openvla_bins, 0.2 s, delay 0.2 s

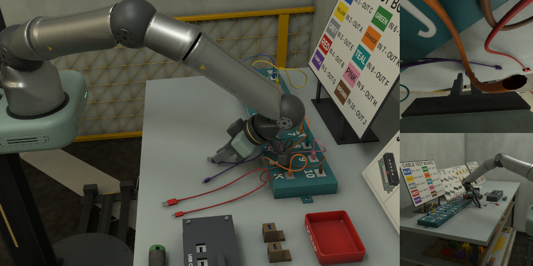R 50 55 1051, -60 44 67, -44 52 -73, 16. Camera 656, -5 -83 -55

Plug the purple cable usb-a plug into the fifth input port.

128 128 128 128 128 128 27
